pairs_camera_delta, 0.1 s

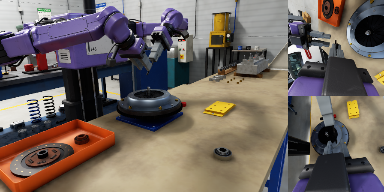R 1 -112 778, 45 50 74, 80 13 -58, 26. L 38 -152 833, -39 85 -34, 45 50 74, 5. Base. Camera 361, -5 -96 -28

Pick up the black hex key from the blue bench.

R: position x=-32 y=-4 z=-32 rotation rx=+1.5 ry=+0.5 rz=-1.0 | L: position x=+0 y=+1 z=-2 rotation rx=+0.6 ry=-1.0 rz=-1.2 grip=-5 | base forward=+0 left=+0 turn_left=+0.0
